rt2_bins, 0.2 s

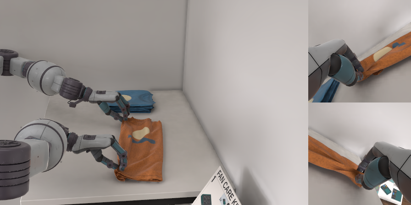R 763 -81 43, 54 -9 -84, 82 -14 55, 1, tips 22 51 151, 27 72 155, 6 71 154. L 806 304 43, 55 -7 -84, -83 11 -55, 0, tips 19 -52 151, 28 -69 154, 6 -68 153. Base. Camera 701 -1262 775, 14 91 -39, 99 -14 3

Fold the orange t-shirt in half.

0 124 129 125 128 128 128 255 128 128 128 128 128 128 128 128 128 124 128 125 128 128 128 255 128 128 128 128 128 128 128 128 128 128 128 128
